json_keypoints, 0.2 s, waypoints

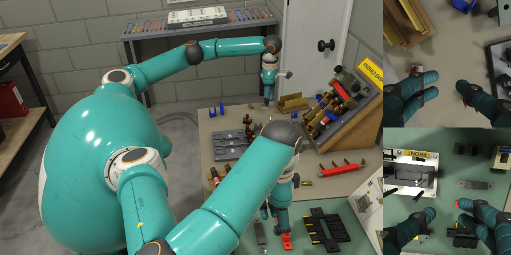R 329 -405 173, -1 0 -100, 13 99 0, 28, tips 0 -23 145, 12 22 147, -12 22 147. L 634 177 85, -1 4 -100, -58 -81 -3, 21, tips 0 20 145, 12 -19 147, -12 -18 146. Base. Camera 82 -790 772, 18 79 -59, 95 -30 -11
{"right": {"points": [329.7, -405.5, 293.4, 325.5, -429.2, 173.4, 331.9, -381.7, 173.4], "thumb": [0.0, -23.3, 145.4], "index": [11.5, 21.7, 146.6], "middle": [-11.5, 21.7, 146.6]}, "left": {"points": [635.6, 172.2, 205.0, 622.4, 160.5, 84.5, 646.5, 194.2, 85.8], "thumb": [0.0, 19.7, 145.3], "index": [11.5, -19.1, 147.1], "middle": [-11.5, -18.5, 146.3]}, "base": [0.0, 0.0, 0.000]}

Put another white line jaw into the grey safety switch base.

{"right": {"points": [329.8, -405.5, 293.2, 325.6, -429.3, 173.3, 332.0, -381.8, 173.2], "thumb": [0.0, -23.2, 145.4], "index": [11.5, 21.5, 146.9], "middle": [-11.5, 21.5, 146.9]}, "left": {"points": [652.1, 225.1, 188.1, 636.9, 212.5, 68.0, 666.1, 241.6, 68.3], "index": [11.5, -19.2, 147.0], "middle": [-11.5, -18.3, 146.2]}}
